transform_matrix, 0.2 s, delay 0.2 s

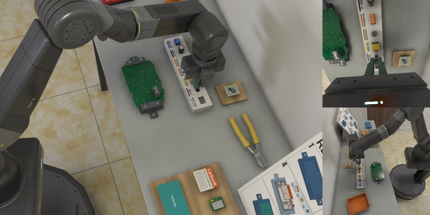R 642 218 63, -1 0 -100, 98 22 -1, 11. Camera 446 -437 1091, 7 49 -87, 100 -9 3
matrix: -0.220 0.975 -0.015 0.642 0.975 0.220 0.000 0.218 0.004 -0.014 -1.000 0.063; gripper: 0.011

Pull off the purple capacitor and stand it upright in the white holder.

matrix: -0.220 0.975 -0.014 0.643 0.975 0.220 0.001 0.218 0.004 -0.014 -1.000 0.046; gripper: 0.000
